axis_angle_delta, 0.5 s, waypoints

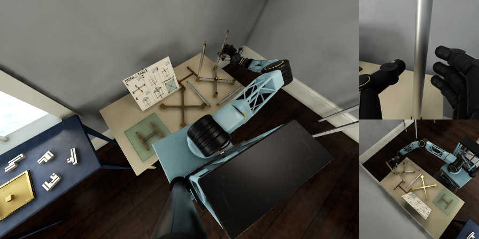R 681 -643 878, 91 41 1, 41 -91 0, 49, tips 0 -37 176, 30 35 178, 0 35 178, -30 35 178. Base. Camera -8 174 1615, 36 -20 -91, -48 -88 0

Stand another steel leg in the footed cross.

position: -2.9 -1.3 0.0; gripper: 5.0; thumb: 0.0 -0.1 0.0; index: 0.0 -0.1 0.0; middle: 0.0 -0.1 0.0; ring: 0.0 0.0 0.0
